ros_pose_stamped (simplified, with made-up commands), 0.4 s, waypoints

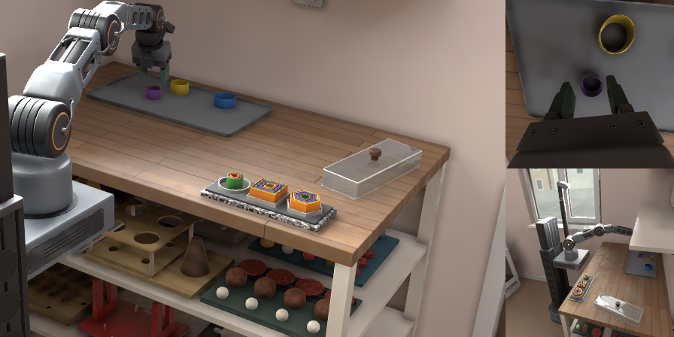R 723 183 68, 31 8 -95, 26 -97 0, 52. Base. Camera -1087 -1094 827, 80 42 -42, 49 -87 7
pose: {position: {x: 0.7230, y: 0.1831, z: 0.0684}, orientation: {x: -0.978, y: -0.131, z: -0.162, w: 0.021}}
gripper: {position: 0.0522}
base: {forward: 0.0000, left: 0.0000, turn_left: 0.000}

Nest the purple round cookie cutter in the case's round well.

pose: {position: {x: 0.7235, y: 0.1836, z: 0.0432}, orientation: {x: -0.978, y: -0.131, z: -0.163, w: 0.021}}
base: {forward: 0.0001, left: 0.0000, turn_left: 0.000}
